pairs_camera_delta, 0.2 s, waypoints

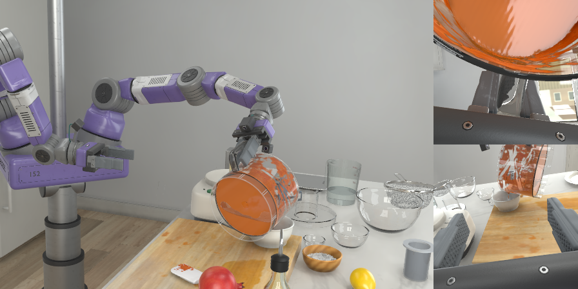R -255 41 1613, 98 13 -13, -15 24 -96, 94. L 59 38 1474, -40 69 -61, 78 -10 -62, 19. Camera 696, 4 -97 -24

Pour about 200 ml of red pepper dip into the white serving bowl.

R: position x=-1 y=+0 z=+0 rotation rx=+0.0 ry=+0.0 rz=+0.0 | L: position x=+7 y=-10 z=+4 rotation rx=-2.8 ry=-1.4 rz=+0.6 grip=-19
